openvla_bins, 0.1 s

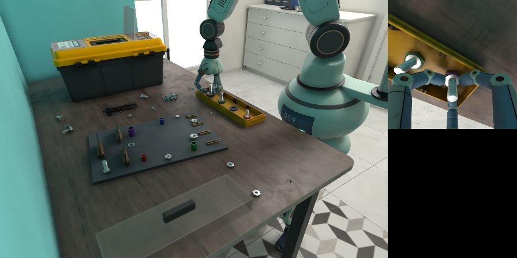R 69 -151 1052, 1 85 52, -54 -44 72, 25, tips 0 -21 132, 17 10 132, -17 10 132. Base. Camera 453, -1 -85 -53

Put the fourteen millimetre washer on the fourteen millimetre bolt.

128 128 128 128 128 128 96 128 123 132 134 132 133 120 133 134 128 128 128
